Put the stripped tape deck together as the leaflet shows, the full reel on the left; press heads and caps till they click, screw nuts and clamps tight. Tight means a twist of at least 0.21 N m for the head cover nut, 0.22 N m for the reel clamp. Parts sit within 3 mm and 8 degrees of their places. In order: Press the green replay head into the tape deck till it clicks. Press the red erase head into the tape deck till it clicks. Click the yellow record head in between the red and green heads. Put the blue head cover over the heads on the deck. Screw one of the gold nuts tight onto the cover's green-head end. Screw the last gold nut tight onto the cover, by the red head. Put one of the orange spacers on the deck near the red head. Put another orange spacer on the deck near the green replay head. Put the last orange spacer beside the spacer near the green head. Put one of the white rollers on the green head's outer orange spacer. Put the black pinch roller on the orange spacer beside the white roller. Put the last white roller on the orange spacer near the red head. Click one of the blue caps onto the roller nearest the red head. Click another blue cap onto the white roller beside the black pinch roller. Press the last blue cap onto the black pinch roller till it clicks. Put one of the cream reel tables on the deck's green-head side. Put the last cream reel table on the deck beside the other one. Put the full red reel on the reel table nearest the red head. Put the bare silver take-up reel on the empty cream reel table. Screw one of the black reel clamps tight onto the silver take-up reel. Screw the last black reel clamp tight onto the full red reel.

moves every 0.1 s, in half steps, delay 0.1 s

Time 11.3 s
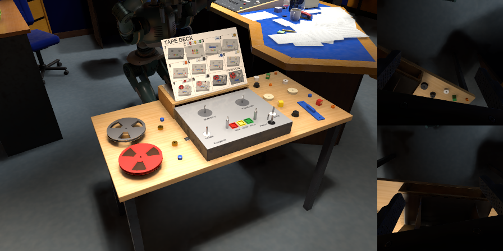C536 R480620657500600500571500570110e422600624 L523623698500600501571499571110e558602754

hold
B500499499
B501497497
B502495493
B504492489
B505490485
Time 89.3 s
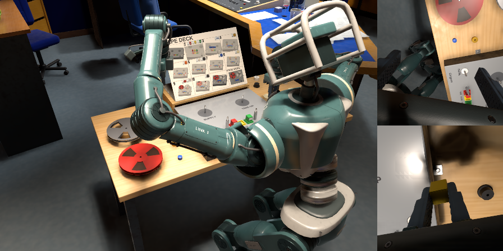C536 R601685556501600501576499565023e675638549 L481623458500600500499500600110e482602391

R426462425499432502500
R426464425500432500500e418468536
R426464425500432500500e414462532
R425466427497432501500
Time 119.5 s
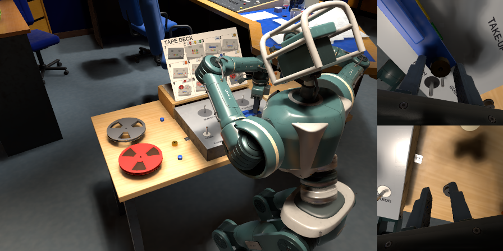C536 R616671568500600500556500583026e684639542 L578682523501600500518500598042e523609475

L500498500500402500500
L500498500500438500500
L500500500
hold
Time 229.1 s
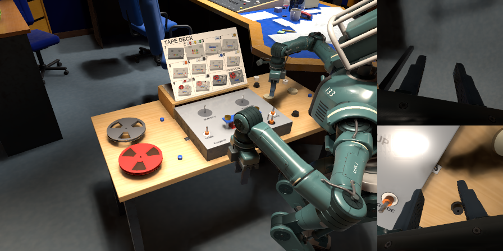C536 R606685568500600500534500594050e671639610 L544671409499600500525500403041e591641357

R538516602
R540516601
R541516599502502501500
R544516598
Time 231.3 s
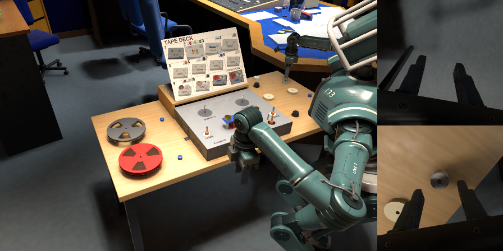C536 R646700643500600500535500594050e707643599 L544671409499600500525500403041e591642357

R501538498
R500544500
R500540500
R498530499
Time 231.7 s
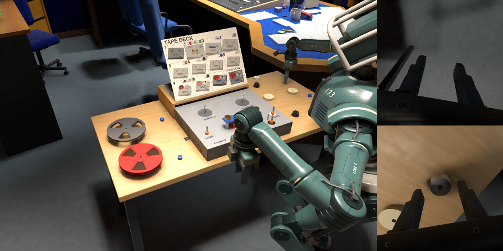C536 R646708643500600500535500594050e707642599 L544671409499600500525500403041e591642357

R498516499
R500506500
hold
hold
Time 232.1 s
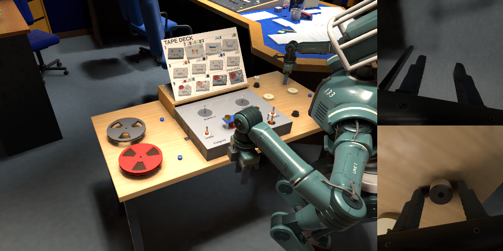C536 R646711643500600500535500594050e706642599 L544671409499600500525500403041e591642357

R500500500500500500460
R500500500500500500460
R500500500500500500460
R500500500500500500460
hold
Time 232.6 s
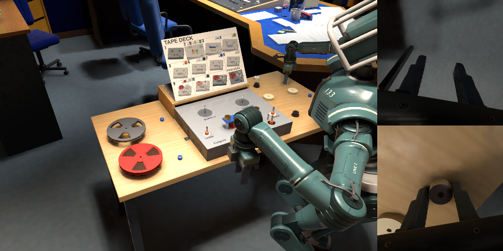C536 R646711643500600500535500594031e706642599 L544671409499600500525500403041e591642357

hold
hold
hold
R497484497
R491468490
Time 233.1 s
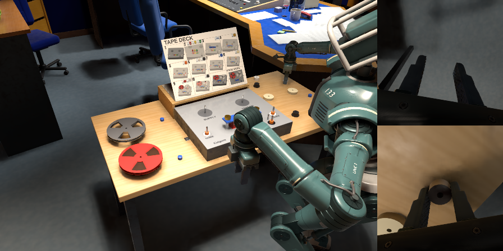C536 R646710642500600500535500594030e707642599 L544671409499600500525500403041e591642357

R475464472
R460470452
R447472433
R439474420e483506510 Le500498500
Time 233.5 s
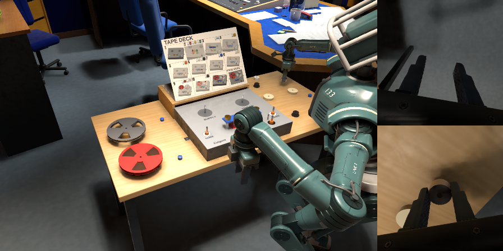C536 R638703633500600500535500594030e706642599 L544671409499600500525500403041e591642357

R438476413
R441474412
R444474409
R444476409
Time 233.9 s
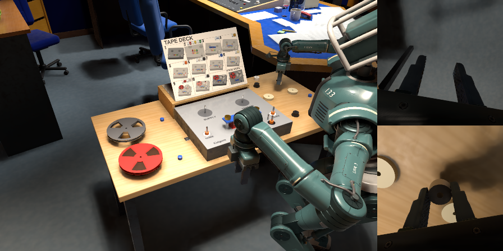C536 R626698614500600501535500593030e701642602 L544671409499600500525500403041e591641357

R448476407
R450476406
R455474403500498500500
R458474402e435492519
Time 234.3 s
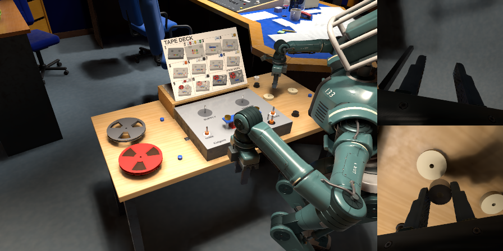C536 R615693594500600501535500594030e690642606 L544671409499600500525500403041e591641357

R461474401e430488515
R463476400e422484513 Le503496499
R469476398e417482509
R469474398
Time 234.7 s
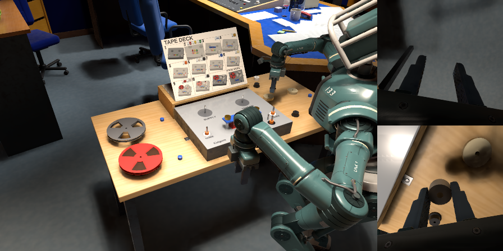C536 R608687573500600501535499594030e673639610 L544671409499600500525500403041e591641356

R473474398
R477476395
R481476395
R482476398
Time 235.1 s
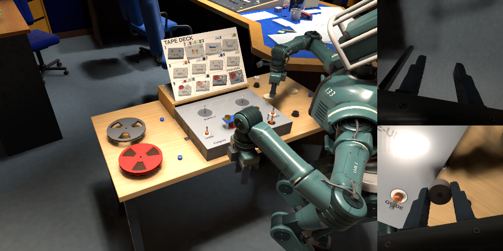C536 R603682551500600501535499594030e651634608 L544671409499600500525500403041e591641357

R485480410
R490488425e425478471
R494504454e456486480
R497516477
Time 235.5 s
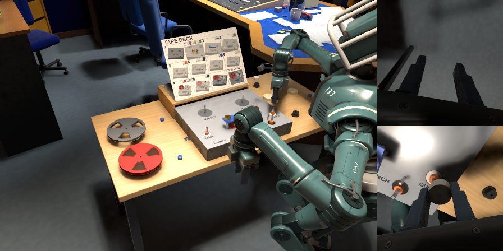C536 R601680535500600501535499594030e635630602 L544671409499600500525500403041e591641357

R499516493
hold
hold
hold
R501508498
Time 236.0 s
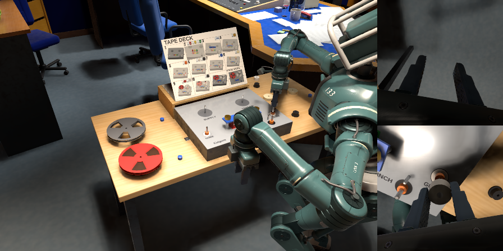C536 R601682534500600500535500594030e634631602 L544671409499600500525500403041e591641356

R502516496
R501518498
R500516500
R500510500
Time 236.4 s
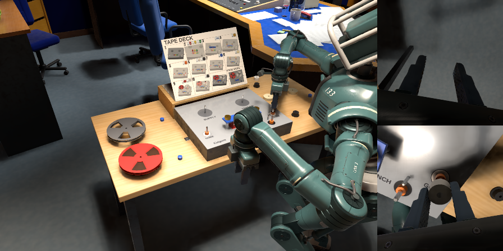C536 R601685534500600500535500594030e634632602 L544671409499600500525500403041e591641356

R500504500
hold
hold
R500512500
R500524500
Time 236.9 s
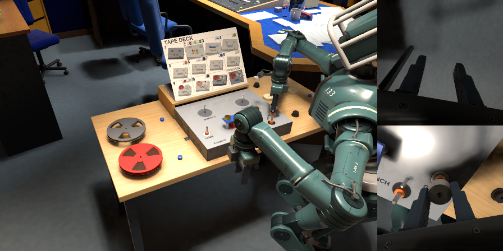C536 R601686534500600500535500594030e633633602 L544671409499600500525500403041e591641356

R500526500
R500520500
R500512500
hold
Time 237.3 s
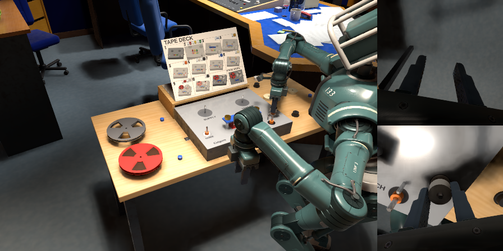C536 R601691534500600500535500594030e633635602 L544671409499600500525500403041e591641356

R500500500
hold
R500500500500500500514
hold
hold
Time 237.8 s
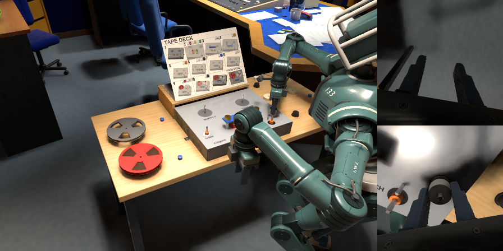C536 R601691534500600500535500594039e633635602 L544671409499600500525500403041e591641356

hold
hold
hold
R500482500500500500515
R500464504500502500500
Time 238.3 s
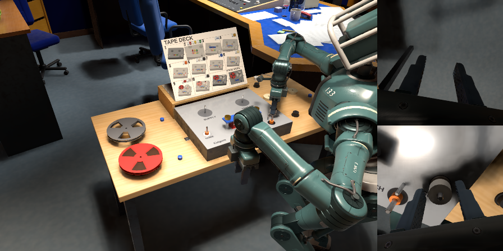C536 R601690534500600500535500594047e633635602 L544671409499600500525500403041e591641356

R501456518500510500500
R502460536500522500500
R501474562500540500500
R502490584500556500500
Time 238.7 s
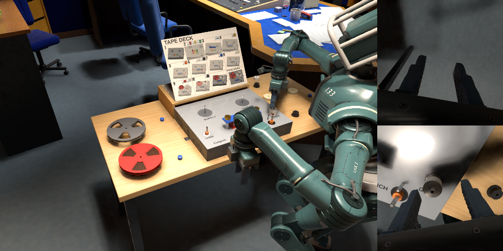C536 R601682541500600500550500587059e641632605 L544671409499600500525500403041e591641356

R502506599500564500500
R501516606500568500500
R499520609501570498500
R499520609503570499500
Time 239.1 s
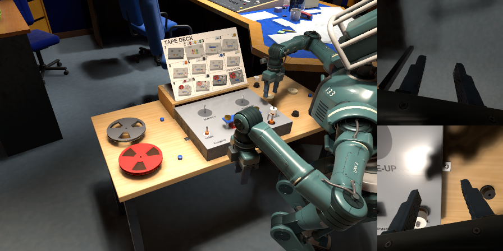C536 R601684563500600499585501553059e660636609 L544671409499600500525500403041e591641356

R497520610502570501500
R495518609502570501500
R493518609500570500500
R491518608500568500500
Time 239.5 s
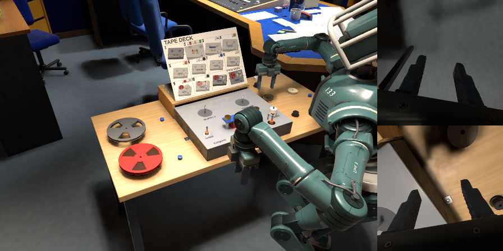C536 R600688586500600499600500504059e672639610 L544671409499600500525500403041e591641356

R489518609503568499500e512498499
R483516606503570499500
R477516606502570501500
R471518605502570501500
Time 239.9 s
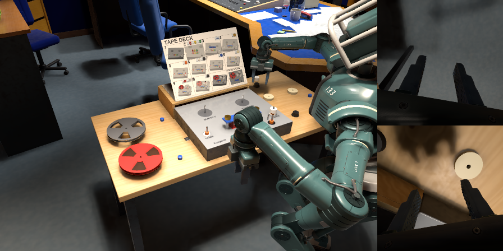C536 R597692609500600500589500454059e672639610 L544671409499600500525500403041e591640356

R461516601502568501500
R454516593502568501500
R450514572502560501500e434496495
R449514552502548501500e440494493
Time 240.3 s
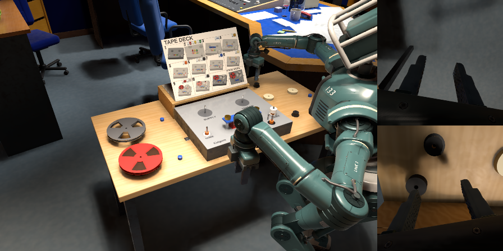C536 R588695629501600500557499418059e661640610 L544671409499600500525500403041e591640356

R460516530502530501500
R476520514502516501500
R489514504
hold
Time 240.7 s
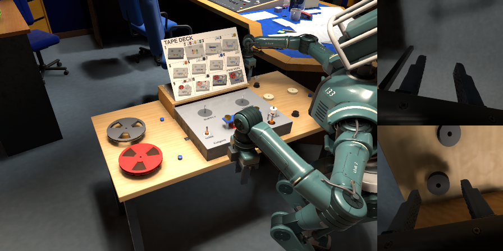C536 R583699633500600501544500410059e654640609 L544671409499600500525500403041e591641357

hold
hold
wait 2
R496510500
R491524500
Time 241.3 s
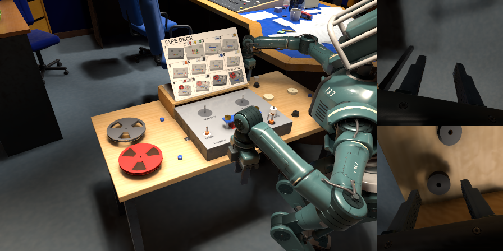C536 R583699633500600501544501410059e654640609 L544671409499600500525500403041e591641357

R487538501
R488542501
R493538501
R498532499
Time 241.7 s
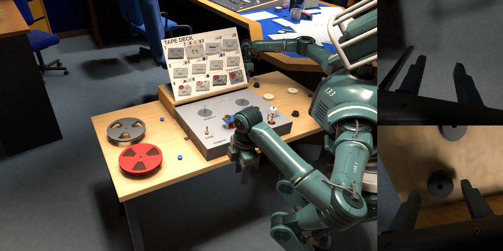C536 R580706633500600501544501410059e651643608 L544671409499600500525500403041e591641357

R500518500
hold
R500500500
hold
R500500500500500500460
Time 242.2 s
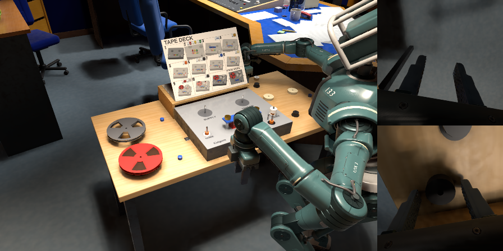C536 R580710633500600501544501410059e651644608 L544671409499600500525500403041e591641356

R500500500500500500460
R500500500500500500460
R500500500500500500460
R500500500500500500460
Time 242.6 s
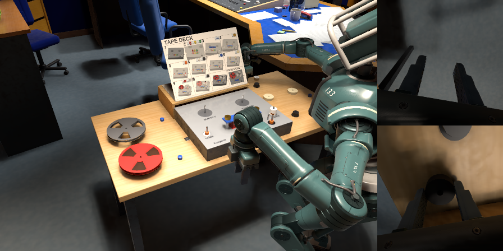C536 R580710633500600501544501410040e651644608 L544671409499600500525500403041e591641356

hold
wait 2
R502482501
R504460502
R510440502
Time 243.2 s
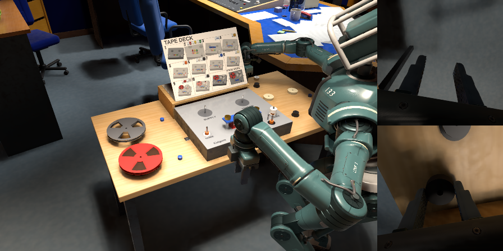C536 R581706633500600501544501410040e651643608 L544671409499600500525500403041e591641357

R516432498500498500500
R528442482500486500500
R539456462498472499500
R544462436498460499500
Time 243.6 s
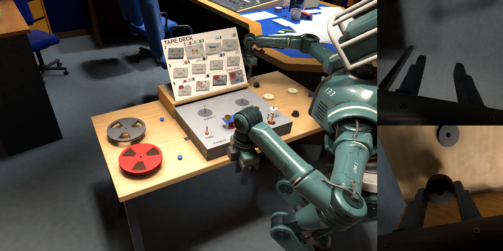C536 R586694630500600501553501415040e659639609 L544671409499600500525500403041e591641357

R544460417498452499500
R537462403500446500500
R528468394498446499500
R520476391498446499500
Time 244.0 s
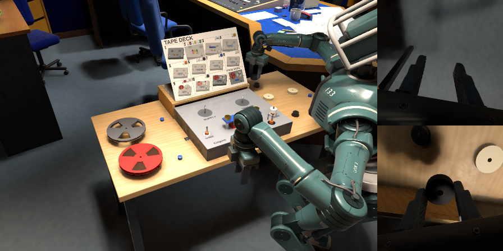C536 R594686610499600501580501440040e670639610 L544671409499600500525500403041e591641357

R515484388499444497500
R511486387498444499500e494490499
R509488386498444499500e478486499
R505488386498444499500
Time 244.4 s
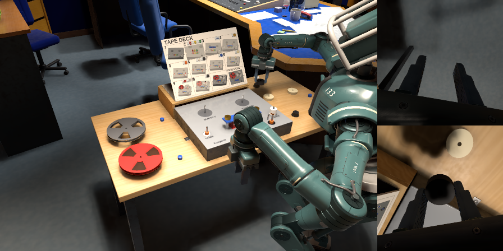C536 R597683587499600501597501476040e669637610 L544671409499600500525500403041e591641357

R503492385498444499500
R500492386498444499500
R499490385498444499500
R498490387498444499500e420478484
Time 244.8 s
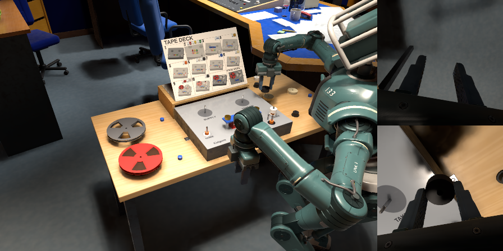C536 R597681563500600501599500517040e657635609 L544671409499600500525500403041e591641356

R496490386498446499500
R496490386498446499500
R493490387500444500500
R493490387500444500500
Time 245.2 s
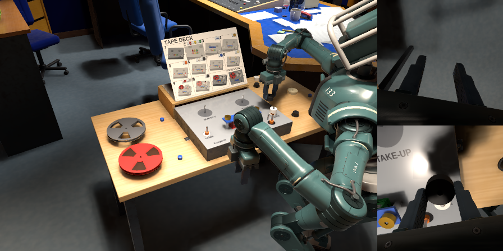C536 R596679539500600501584500554040e636630603 L544671409499600500525500403041e591641357

R493490392498448499500
R495494408498454499500
R495498428497464501500e441486452
R496510455497478501500
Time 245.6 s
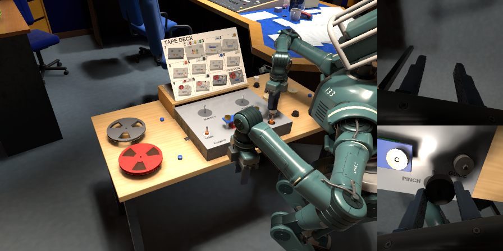C536 R595677519500600500561500579040e619627591 L544671409499600500525500403041e591641357

R499520478500490500500
R501518492500496500500
hold
hold
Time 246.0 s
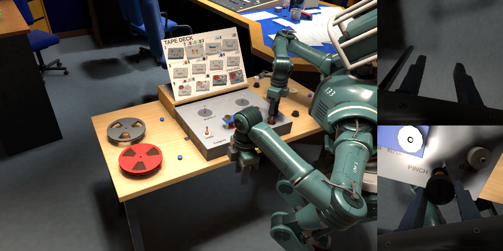C536 R595680516500600500557500582040e616627589 L544671409499600500525500403041e591641357

hold
R498508499
R498516499
R498520499
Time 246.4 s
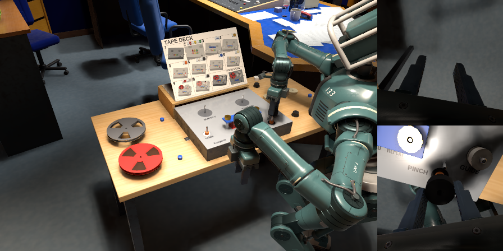C536 R595682516500600500557500582040e616628589 L544671409499600500525500403041e591641356

R500518500
hold
hold
hold
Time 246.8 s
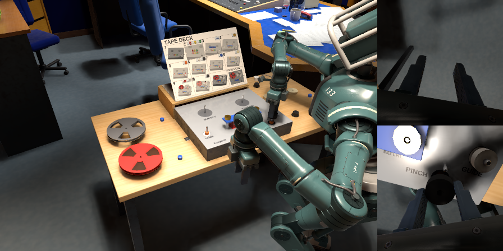C536 R595684516500600500557500582040e615630589 L544671409499600500525500403041e591641356

R499514502
R499524502
R499528502
R499522502
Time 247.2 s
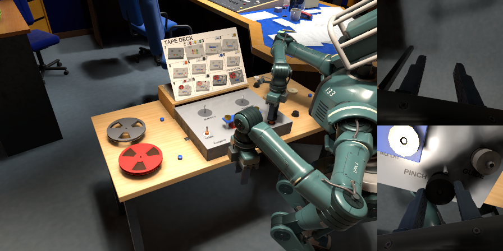C536 R595688516500600500557500582040e615632589 L544671409499600500525500403041e591641356

R499514502
hold
hold
R499502502500500500514
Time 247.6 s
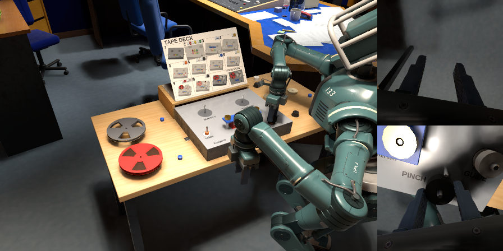C536 R595689516500600500557500582040e615633589 L544671409499600500525500403041e591641356

hold
hold
hold
R501498498
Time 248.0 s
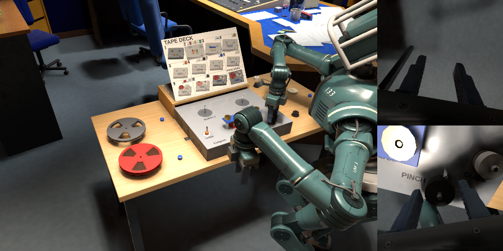C536 R595690516500600500557500582054e615633589 L544671409499600500525500403041e591641357

R501492498
R500486500
R500484500
R500484500
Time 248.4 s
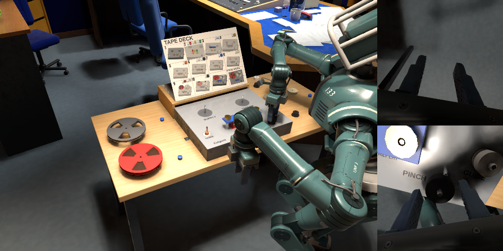C536 R595687516500600500557500582054e615632589 L544671409499600500525500403041e591641356

hold
R500496500
hold
hold
R498486504500500500496
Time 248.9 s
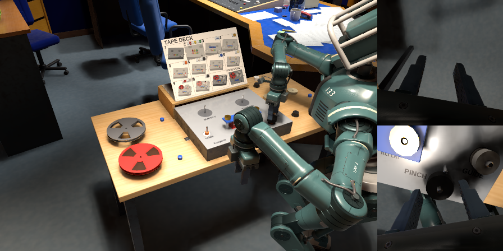C536 R595686516500600500557500582054e615631589 L544671409499600500525500403041e591641356

R500472511
R502474534
R505486557
R505496581
